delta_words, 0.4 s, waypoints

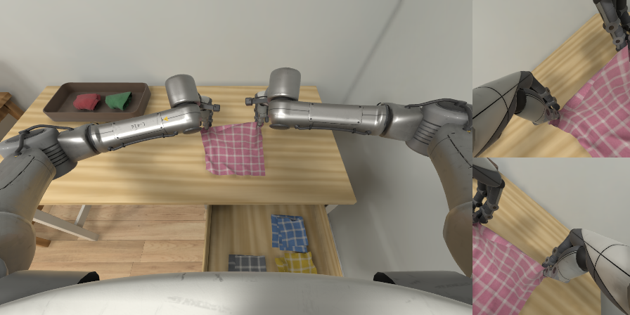R 85 528 515, -3 100 -8, -12 7 99, 0, tips 17 42 135, 26 52 135, 6 52 136, -11 51 131. L -109 547 515, 0 100 -7, -13 -7 -99, 0, tips 17 -42 135, 26 -56 136, 7 -55 137, -11 -51 131. Base. Head 0 56. Camera 1522, 0 83 56, 100 0 0

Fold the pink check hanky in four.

R down 21 away 23 tipaway 0 open 1t502519494i497491497m500495498r500500500 L down 21 away 22 tipaway 0t502482494i498509496m498508496r500500500 B500500500
